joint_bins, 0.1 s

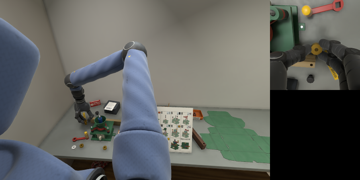R joints 109 -8 -114 94 -62 17 97, 642 269 102, 0 0 -100, -9 100 0, 13, tips 0 -19 176, 15 18 178, -15 17 178. Torso joints 684. Base. Camera 10 -239 798, 84 16 -51, 19 -98 -1

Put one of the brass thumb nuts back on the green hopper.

132 134 130 132 126 131 127 0 128 128 128 128 128 128 128 128 128 128 128 128 128
